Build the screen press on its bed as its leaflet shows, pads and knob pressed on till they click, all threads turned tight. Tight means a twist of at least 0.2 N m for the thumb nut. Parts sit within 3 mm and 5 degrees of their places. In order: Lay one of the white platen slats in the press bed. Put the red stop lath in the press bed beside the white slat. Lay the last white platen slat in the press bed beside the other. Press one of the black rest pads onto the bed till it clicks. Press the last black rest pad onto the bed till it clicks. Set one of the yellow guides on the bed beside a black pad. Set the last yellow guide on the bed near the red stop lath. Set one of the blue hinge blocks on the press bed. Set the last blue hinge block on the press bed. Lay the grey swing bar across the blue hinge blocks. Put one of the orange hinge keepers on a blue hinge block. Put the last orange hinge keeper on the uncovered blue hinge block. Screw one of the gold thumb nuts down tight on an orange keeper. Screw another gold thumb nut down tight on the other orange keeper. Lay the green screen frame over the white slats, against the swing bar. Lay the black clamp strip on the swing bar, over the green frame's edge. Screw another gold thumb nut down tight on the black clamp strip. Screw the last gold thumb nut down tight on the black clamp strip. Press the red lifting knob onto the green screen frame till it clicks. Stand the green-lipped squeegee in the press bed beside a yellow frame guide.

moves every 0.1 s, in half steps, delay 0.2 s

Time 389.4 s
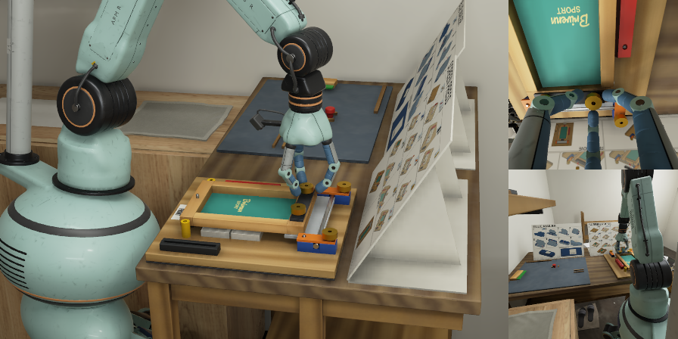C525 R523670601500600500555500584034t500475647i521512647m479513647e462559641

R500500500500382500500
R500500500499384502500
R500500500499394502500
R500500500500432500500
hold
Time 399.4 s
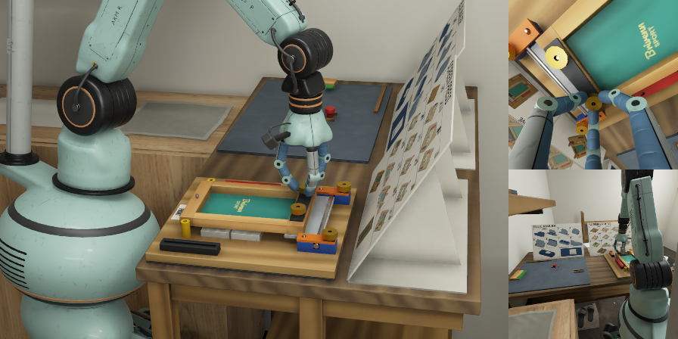C525 R523671601500600500487500599021t500482646i516508646m484509646e463559641

R500500500500616500500i483494492
R500498500500618500500m515490491
R500498500500620500500
R501500498498618499500
R501500498498618499500
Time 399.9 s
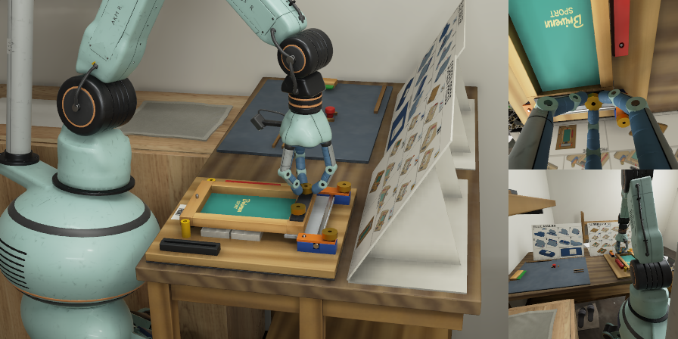C525 R523671601500600500589500546020t500482646i516508646m484509646e463559641

R500498500501620498500
R500500500501618498500
R500500500500618500500
R500498500500616500500
R498500499500616500500
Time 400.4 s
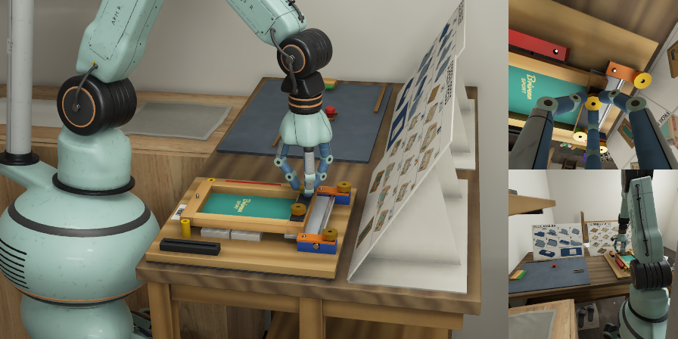C525 R523671601500600500580500440020t500482646i516508646m484509646e463559641

R498500499500618500500
R500498500500618500500
R500500500501616498500i483495492m515489492
R500500500501618498500
R500498500500618500500
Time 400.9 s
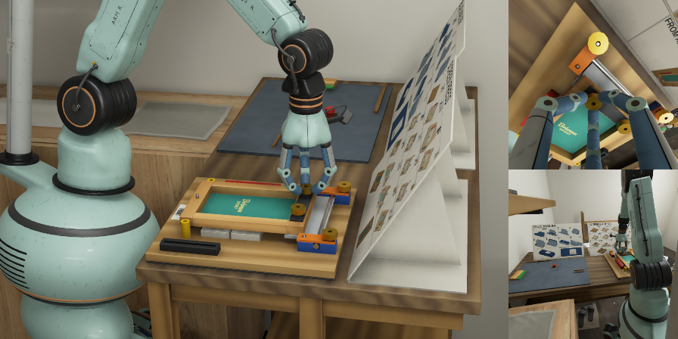C525 R523671601500600500481500402020t500482646i516508646m484509646e463559640

R498500499500616500500
R497500500500618500500
R499500502500618500500
R500500500500618500500
R500500500500610500500
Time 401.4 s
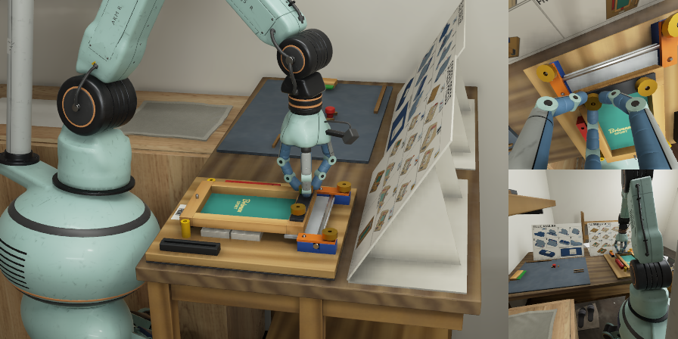C525 R523671601500600500403500474020t500482646i515509646m484508647e463559640

R499500502500570500500
hold
hold
hold
R500500500500490500500t500506497i492497496m508495496
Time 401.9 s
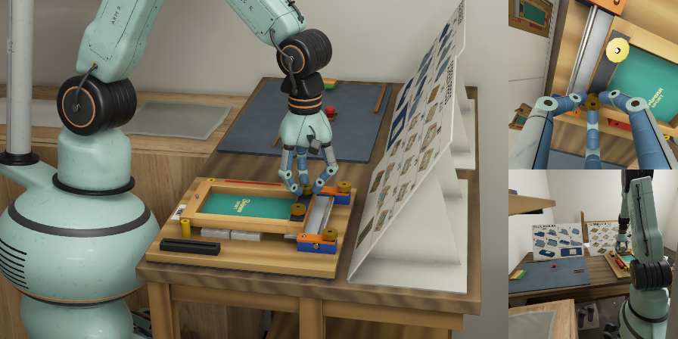C525 R523671601500600500407500537020t500482646i515509646m484508647e462559640

R500500500500474500500t500501500i499500500m501500500
R502500501499438502500t500498500i502501500m498501500
R502500501499404502500t500496500i504502500m497503500
R500500500500386500500
R498500499500384500500t500499500i502500500
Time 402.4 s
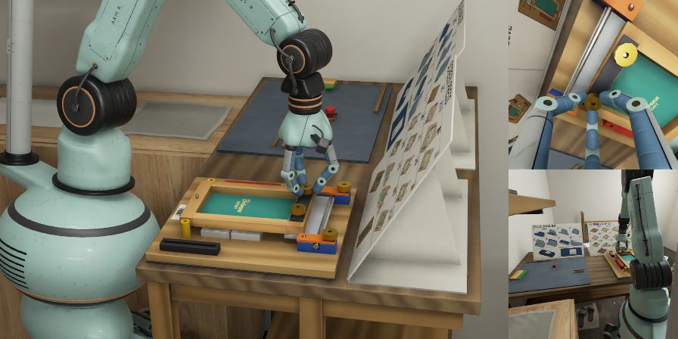C525 R523671601500600500400500503024t500480646i517511646m481508647e463559641

R500500500500386500500t500499500m498501500
R500500500500384500500i501500500m499501500
R500500500500384500500
R500500500500384500500t500499501i501501501m500501500
R500500500500384500500
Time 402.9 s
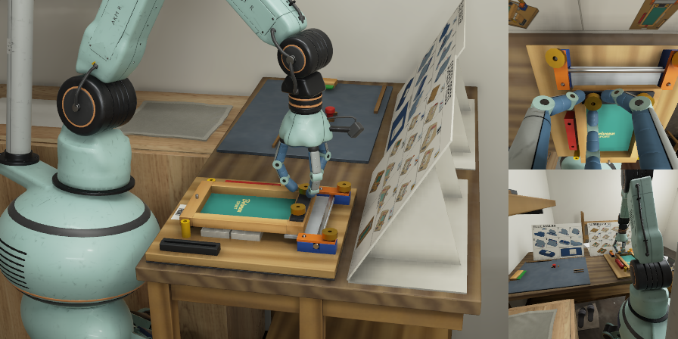C525 R523671601500600500451500413030t500477646i520511646m479511647e462559641

R500500500500384500500i501501500
R500500500500384500500
R500500500499382502500
R500500500499382502500
R500500500502384501500
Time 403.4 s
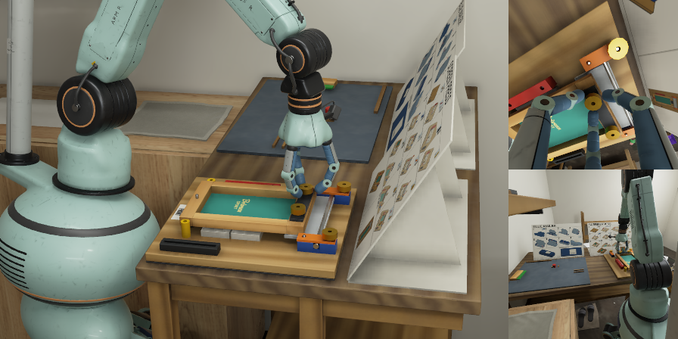C525 R523671601500600500555500417032t500476647i521512646m479512647e462559641

R500500500502386501500
R500500500500384500500
R500500500500384500500
R500500500500384500500
R500500500500386500500
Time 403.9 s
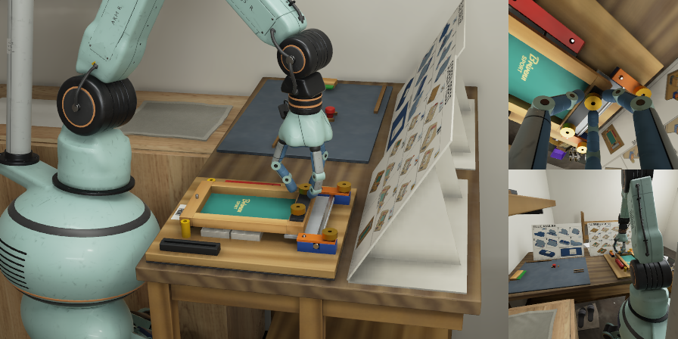C525 R523671601500600500600500500032t500476647i521512646m479512647e463559641

R500500500499384502500
R500500500499382502500
R500500500500384500500
R500500500500386500500
R500500500500384500500
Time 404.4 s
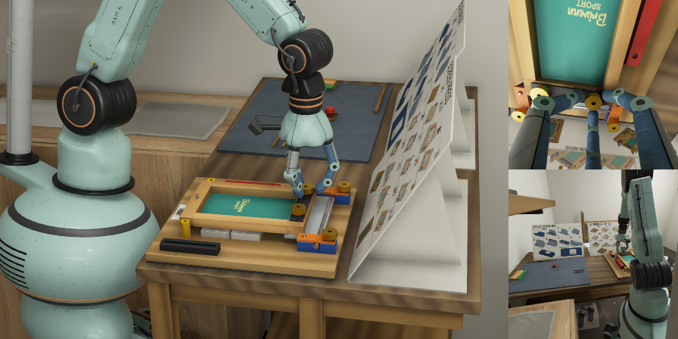C525 R523671601500600500535500594032t500476647i521512646m479512647e463559640

R500500500500384500500
R500500500500392500500
R500500500500432500500
hold
hold
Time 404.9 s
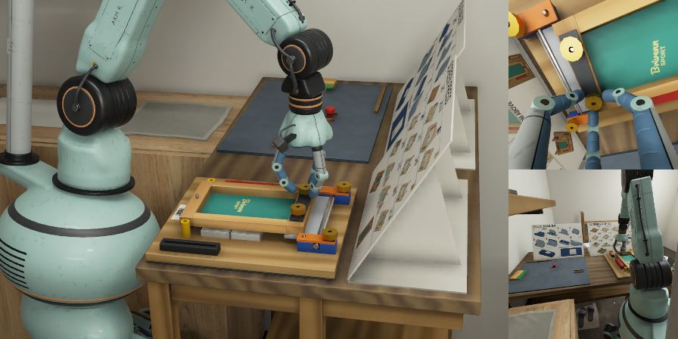C525 R523671601500600500438500579032t500476647i521512646m479512647e463559640

R500500500500500500500
hold
Rt500506500i496498501m505497500
Ri496498501
Rt500506500i496497500m505497500
Ri494496499m501499499
Rt500501499
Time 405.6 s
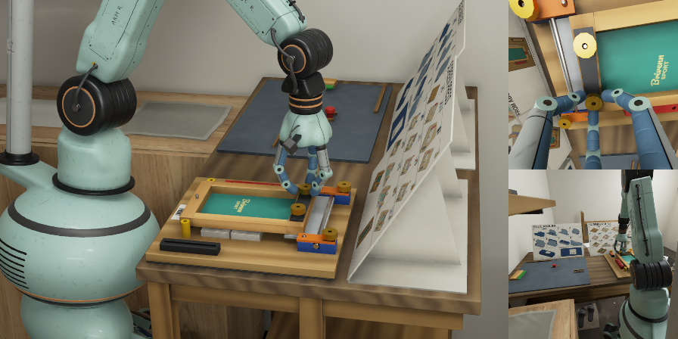C525 R523671601500600500435500576026t500480647i519511647m482510647e463559640

Rt500507497i493496497m508495496
Rt500515493i483490490m519489490
Rt500519491i479488487m524487487
R500500500500508500500m522488487
R499500502500546500500
R499500502500588500500i479488487m521489488
R500500500500608500500
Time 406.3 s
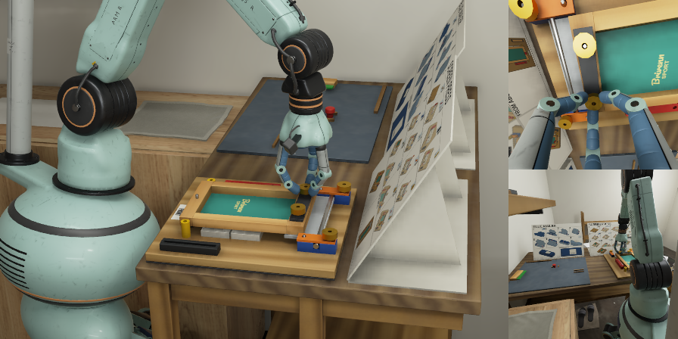C525 R523671601500600500440500580020t500483647i516509647m484509646e463559640

R500500500500614500500t500519490i476487485m523487486
R499500502500612500500t500522488i474485482m526485483
R499500502500612500500t500524486i471484479m528484480
R499500502500612500500m528485481
R500500500501612498500
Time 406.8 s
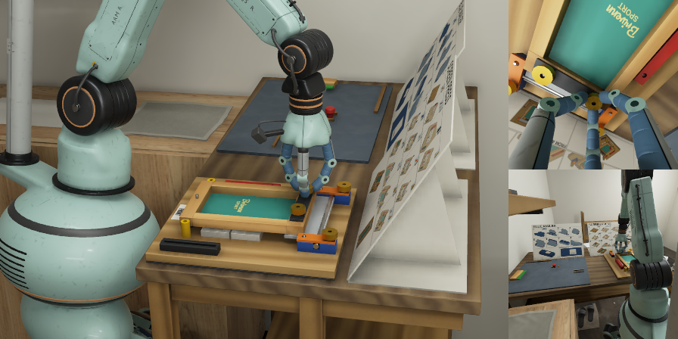C525 R523671601500600500526500596019t500483647i516509647m485508646e463559640

R500498500501612498500
R500498500500614500500
R502500501500612500500
R502498501500610500500
R500498500500610500500
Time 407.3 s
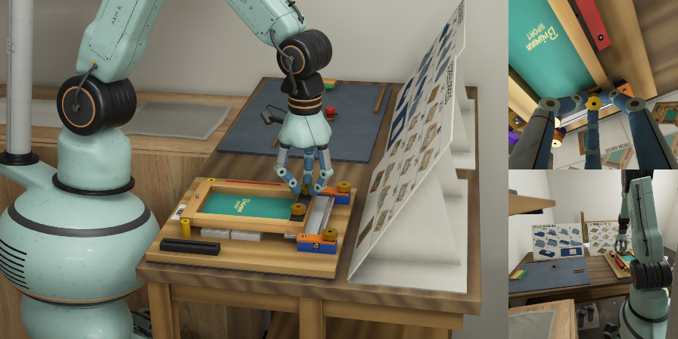C525 R523671601500600500597500523019t500483646i516509647m485508646e463559640

R500500500500612500500
R500498500500612500500
R501498498500612500500
R501500498500610500500
R500500500498612499500
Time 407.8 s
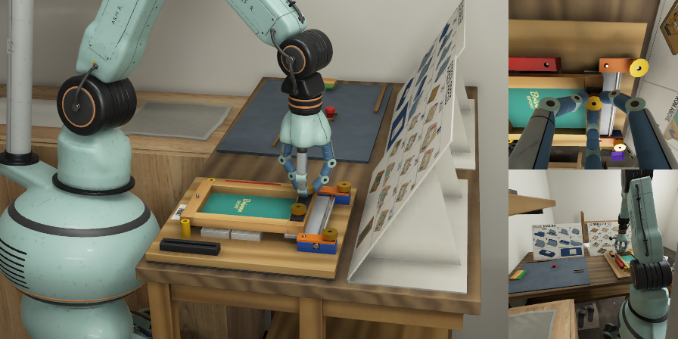C525 R523671601500600500568500427019t500483646i516509647m485508646e463559640

R500498500498612499500
R500498500500612500500
R500500497501612498500
R498500499500604500500t500518491i477487485m521488487
R500498500500566500500t500516492i478489487m519488489
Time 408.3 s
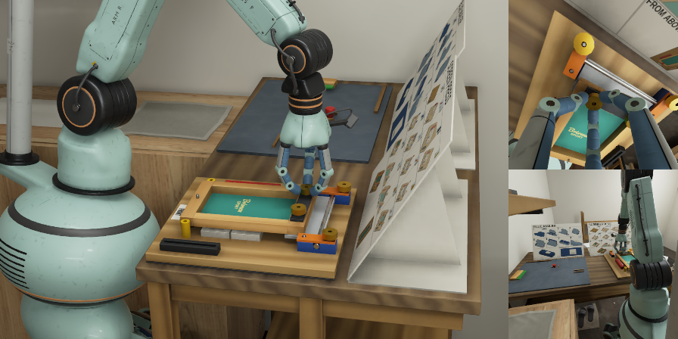C525 R523671601500600500470500405019t500483646i516509647m485509646e463559641

Rt500519490i473489483m519486487
R501500498500504500500t500521488i469488480m521482484
Rt500523487i467487478m523480482
R501498498500506500500i467488478
R500498500500536500500
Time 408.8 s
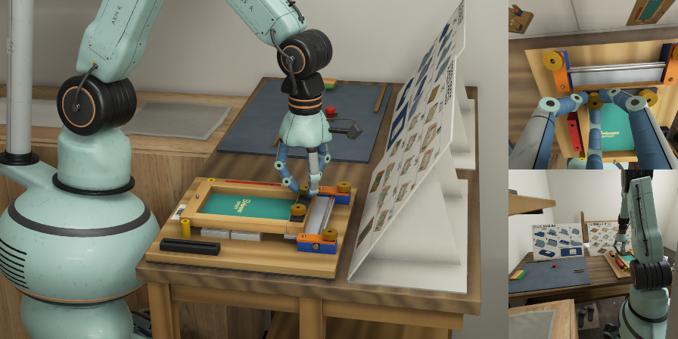C525 R523671601500600500428500431019t500483646i518507647m487511646e463559640

R498500499500564500500i467489478m523479482
R498500499500548500500
R500498500500518500500i467493480m521476482
Rt501523487i467495480m520474481
Rt501522487i466496480m520473481
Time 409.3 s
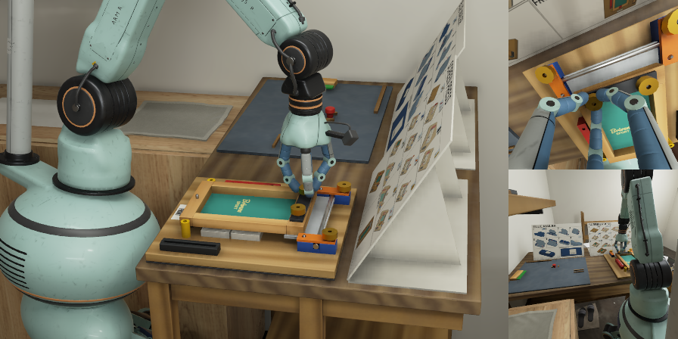C525 R523671601500600500410500457019t500484646i518503645m488513646e463560640

hold
R497498500t501522487i466497480m520472481
R497498500500518500500
R499498502500548500500t501523487i465498480m519471481
R499498502500552500500
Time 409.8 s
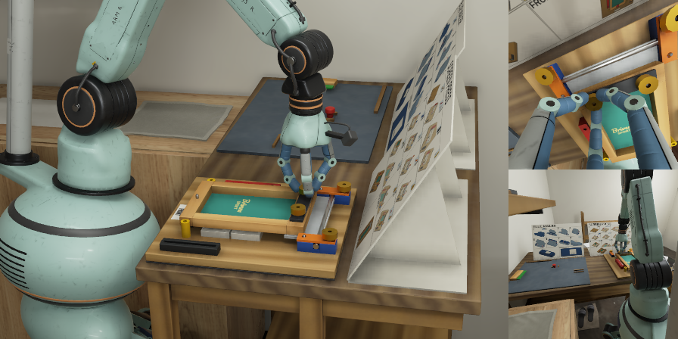C525 R523671601500600500409500459018t500484646i517504646m488513646e463559640

R497498500500530500500t501522487i465499479m519470480
hold
Rt501523487i465501480m518469480
Rt501523487m518468479
Rt501512494i481496491m514486491
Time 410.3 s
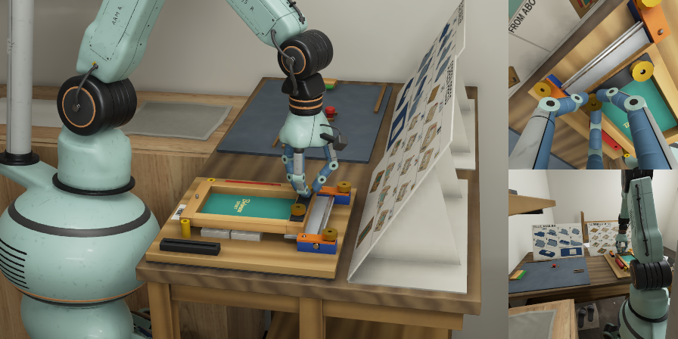C525 R523671601500600501401500485018t500484646i517504645m487513646e463560640

Rt500499500i500499500m502502500
Rt500498500i502500500m500503500
Rt500496500i503502500m498503500
R500500500t500495500i503505500m495502500
Rt500495500i503507500m495500500
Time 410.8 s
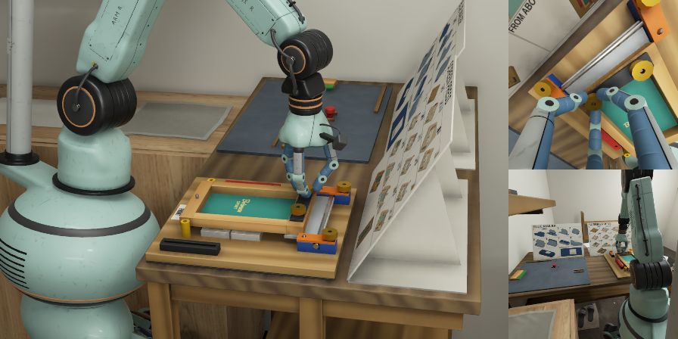C525 R523671601500600500401500485023t500481647i519504646m485513647e463559640

Rt500497500i501506500m496499500
Rm497498500
hold
hold
R500482500
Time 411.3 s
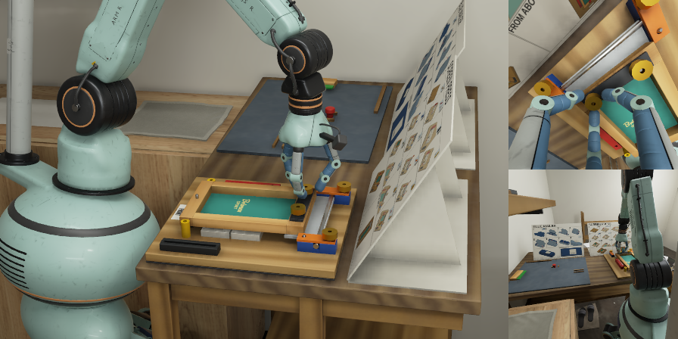C525 R523671601500600500401500485032t500476646i521511646m479513647e463559640

R500462503
R502444521498496499500
R506440543500492500500
R513460578500484500500
R518486606500478500500
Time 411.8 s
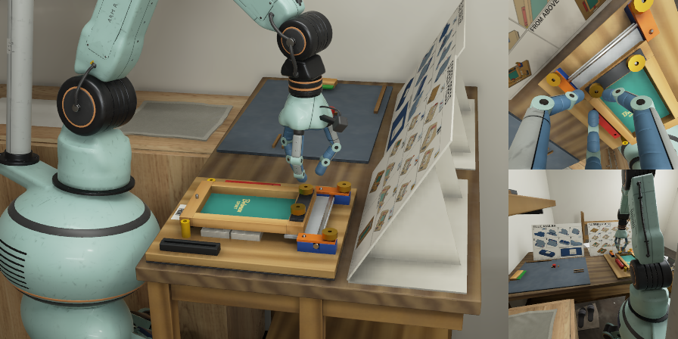C525 R524660606501600500402500482033t500476646i521511646m479512647e457557645

R517500620500476500500
R519502622502476501500
R519500622502476501500
R520500620502476501500
R519500622503476500500
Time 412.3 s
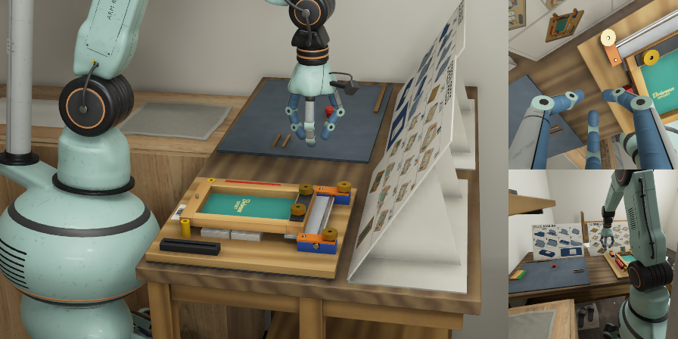C525 R528659634500600499407500463033t500476646i521511646m479512647e453556652

R519502622503474500500
R519502622501474498500
R520502620501476498500
R521500623503476500500
R521500623502476501500
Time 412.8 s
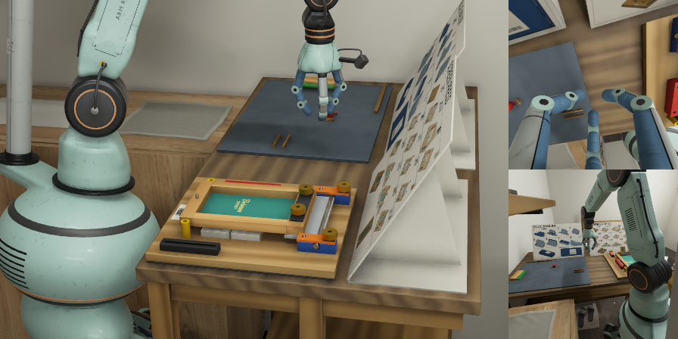C525 R534659670501600499419500441033t500476646i521511646m479512647e456558660

R521502623502476501500
R521502623503476500500
R521502623503476500500
R519502622503476500500
R520504617502476501500
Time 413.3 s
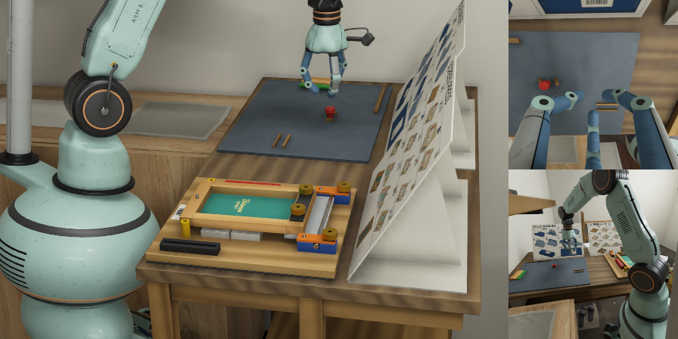C525 R539659701500600499433500425033t500476646i521511646m479512647e463563668

R518510609500478500500
R513530578501484498500
R506550546503490500500
R503556520
R502552504
